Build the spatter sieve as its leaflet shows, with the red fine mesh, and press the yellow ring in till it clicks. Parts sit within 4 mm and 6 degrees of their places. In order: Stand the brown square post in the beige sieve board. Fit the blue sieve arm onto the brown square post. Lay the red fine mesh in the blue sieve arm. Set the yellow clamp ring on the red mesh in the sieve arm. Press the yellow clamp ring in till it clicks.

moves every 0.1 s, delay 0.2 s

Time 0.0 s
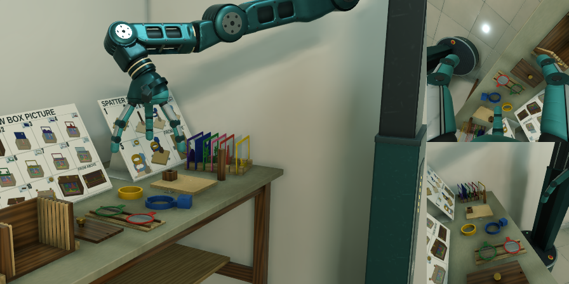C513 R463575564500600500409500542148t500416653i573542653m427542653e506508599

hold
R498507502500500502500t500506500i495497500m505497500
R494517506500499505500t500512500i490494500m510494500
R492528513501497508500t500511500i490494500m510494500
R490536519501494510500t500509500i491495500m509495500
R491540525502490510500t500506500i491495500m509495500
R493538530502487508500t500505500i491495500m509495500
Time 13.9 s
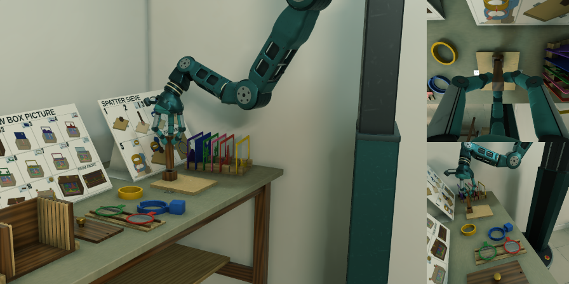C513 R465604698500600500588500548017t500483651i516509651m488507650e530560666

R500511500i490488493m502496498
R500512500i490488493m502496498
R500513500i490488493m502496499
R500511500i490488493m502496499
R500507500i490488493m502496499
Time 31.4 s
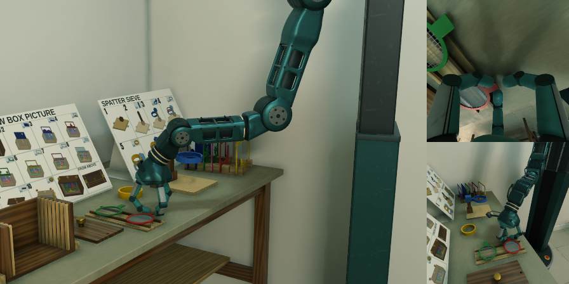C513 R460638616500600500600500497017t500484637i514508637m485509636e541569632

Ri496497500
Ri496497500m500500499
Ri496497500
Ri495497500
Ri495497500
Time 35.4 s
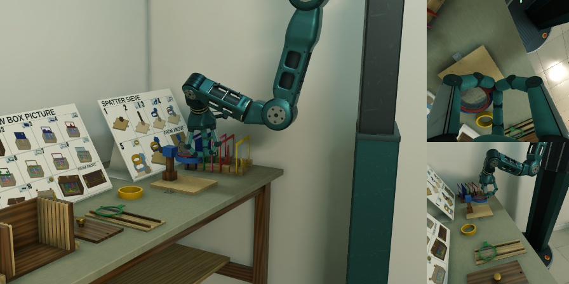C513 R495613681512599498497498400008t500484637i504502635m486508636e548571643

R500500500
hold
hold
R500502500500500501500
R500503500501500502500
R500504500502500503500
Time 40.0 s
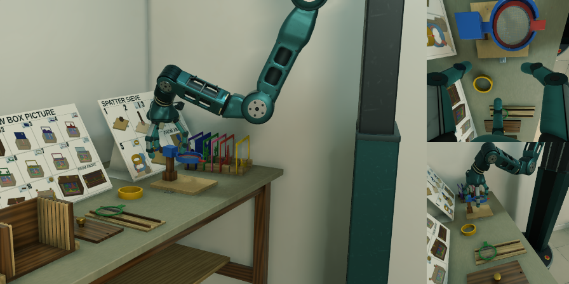C513 R460605672501600507548506413098t500440653i548528653m452528653e532566643

R461528485496480501500t500498500i499500500m501499500
R466528487496482501500t500502500
R476525491497488501500
R486519495498493501500i495497499m506497499
R495511498i501500500m500500499
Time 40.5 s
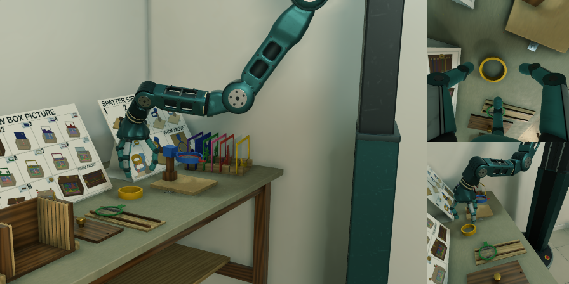C513 R438620663501600500577499436091t500445653i546526653m454527653e516558644

R499504500500499501500t500501500m499501500
hold
hold
R501510500
R502519500500500501500
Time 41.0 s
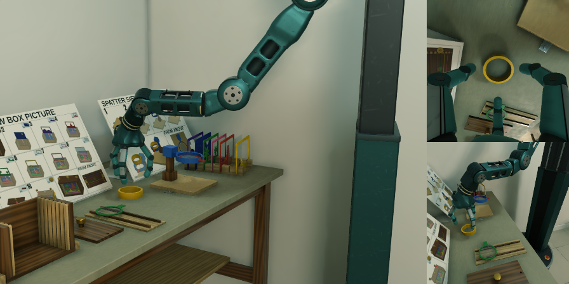C513 R437623663500600500579500438090t500446653i546526653m454526653e515557644

R502521500
R501518501
R500514501
R500511500
R500506500
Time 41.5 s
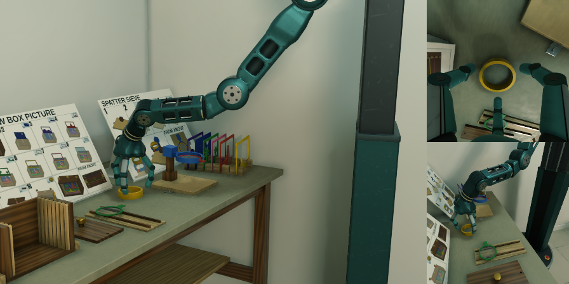C513 R437632663500600500579500438090t500446653i546527653m454526653e514556644

R500502499
hold
hold
Rt500502500i498499500m502499500
Rt500505500i496498500m504498500
hold
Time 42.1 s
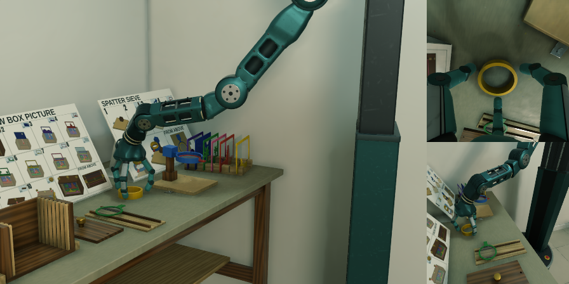C513 R437634663499600500579500438089t500447653i546526653m454526653e514556644

Rt500505500i496498500m504498500
Rt500505500i496497500m504497500
Rt500505500i496497500m504497500
Rt500505500i496497500m504497500
Rt500506500i496497500m505497500
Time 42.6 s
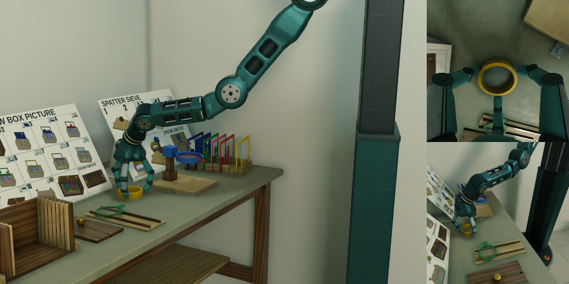C513 R437634663499600500579500438075t500455653i540523653m460523653e514556644

Rt500501500i499500500m501500500
Rt500511497i486492497m514492497
Rt500522493i473485490m527485490
Rt500530489i464480484m536479484
Rt500528490
hold
R500498501
R501488502500502500500
R505477504500504500500
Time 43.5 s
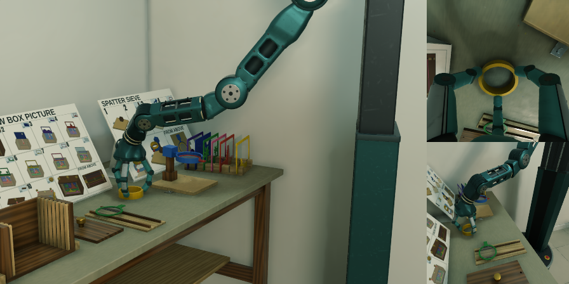C513 R437634663500600500579500438068t500459652i537521652m463521652e514556644

R516468509500510500500
R527463515500517499500
R534461519500522499500
R537462521500524499500
R538464522500525499500
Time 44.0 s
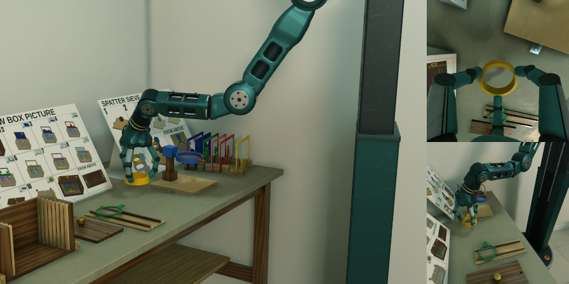C513 R445619668499600500566500425068t500459652i537521652m463521652e523562644

R539465523500525499500
R540467524500524499500
R541471525500523499500
R542482526500523499500
R540493526500522499500
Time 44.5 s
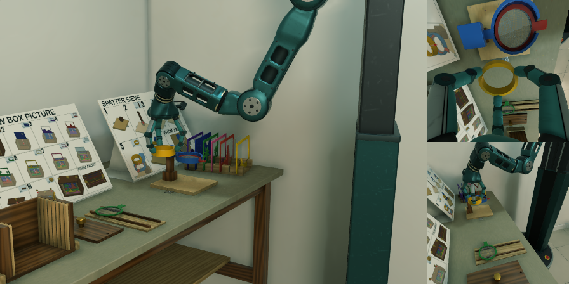C513 R466600679499600500528500404068t500459652i537521652m463521652e532566647

R529506519500516499500
R515513511500509499500
R506511504500504499500
hold
Rt500527491i465481485m535481485
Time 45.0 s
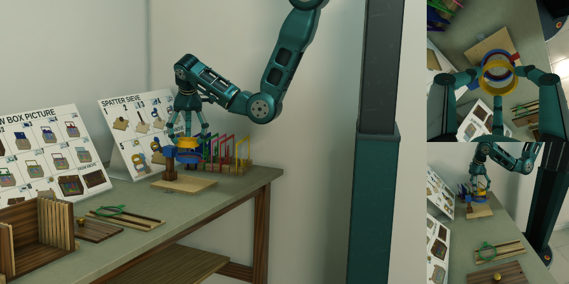C513 R481601689500600500499500400068t500459652i537521652m463521652e538567648

Ri465481485m535481485
R500501500501500500500i465481485m535481485
R501507500502500501500i465481485m535481485
R502514500502500502500i465481485m536481485
R502516500502500502500i465482485m536481485
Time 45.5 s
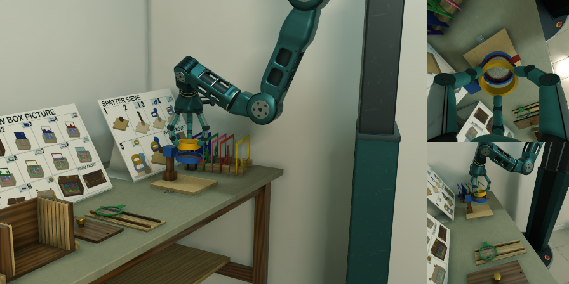C513 R481601689500600501499501400068t500459652i537521652m463521652e538568648

R501514500501500502500i465482485m536481485
R500511500i465482485m536481485
R501510500i465482485m536481485
R500509500i465482485m536482485
R500509500i464482485m536482485
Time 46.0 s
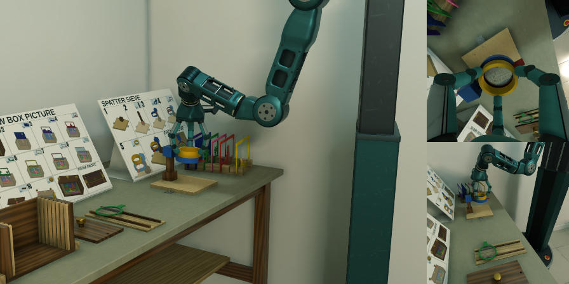C513 R481609689497600503499503400068t500459652i537521652m463521652e542569646

R500512500i464482485m535482485
R500515500i464482485m535482485
hold
hold
R499509500
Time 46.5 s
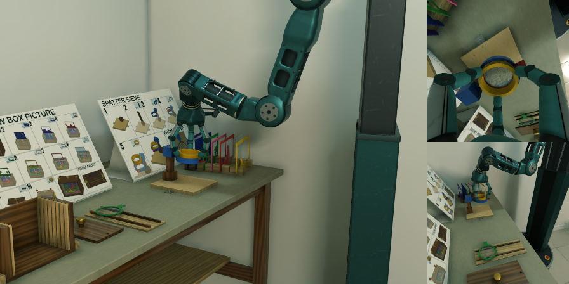C513 R481610689495600503499503400068t500459652i537521652m463521651e543569646

R500504500
R500501500
R500498500
R500498500
hold
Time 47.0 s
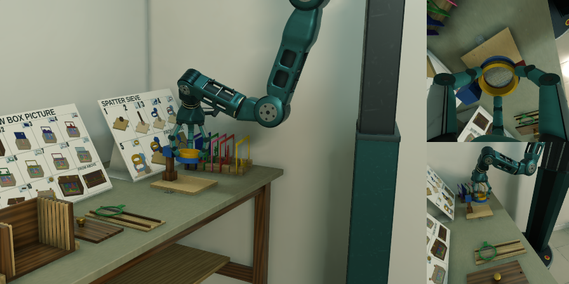C513 R481609689497600503499503400068t500459652i537521652m463521651e542569646

hold
R500499500
hold
hold
R500499500
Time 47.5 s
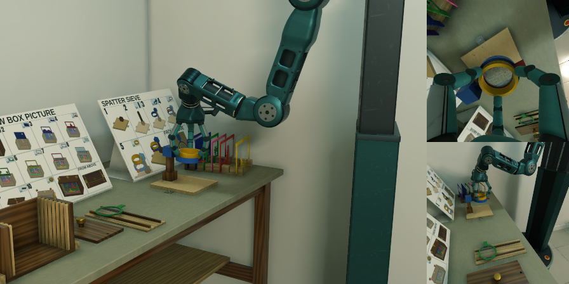C513 R481609689497600503499503400068t500459652i537521652m463521651e542569646

hold
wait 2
R500501500t500514496i482489495m518489495
R500502500t500499500i499500500m501500500
R500502500i501500500m499500500
Rt500499500i501501500m499501500
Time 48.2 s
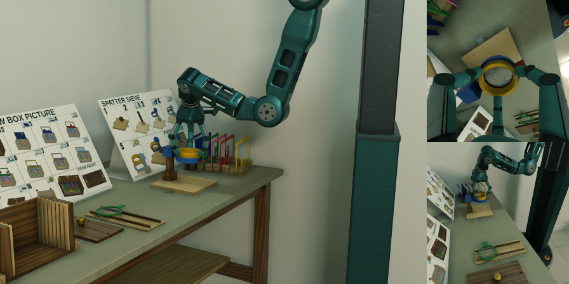C513 R481609689497600503499503400068t500459652i537521652m463521652e542569646

Rt500499500i501501500m499501500
Rt500498500i501501500m498501500
R500499500t500493500i505503500m495503500
R500498500
Rt500496500i503502500m498501500
hold
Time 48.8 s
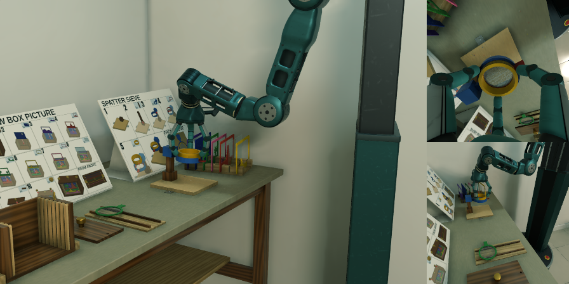C513 R481609689497600503499503400082t500451652i543525652m457525652e542569646

hold
Rt500505500i496497500m504498500
R500499500
Rt500505500m504498500
Rt500505500i496498500m504498500
Ri496498500m504498500
Rt500504500i496498500
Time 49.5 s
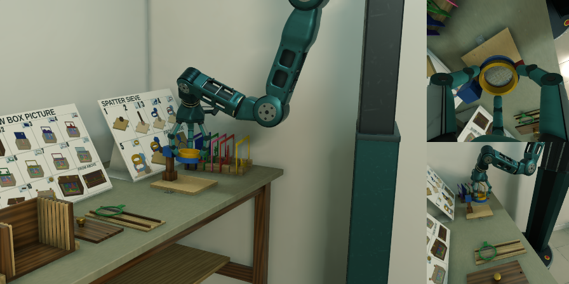C513 R481608689497600503499503400075t500455652i540523652m460523652e542569646

Rt500506499i492496499m508496499
Rt500518495i476486493m523486493
Rt500530489i463479483m537479483
Rt500532488i460477480m540477480
hold
Rt500523492i466480484m534480484
Rt500524491i465480483m535480484
Ri464479482m536479483
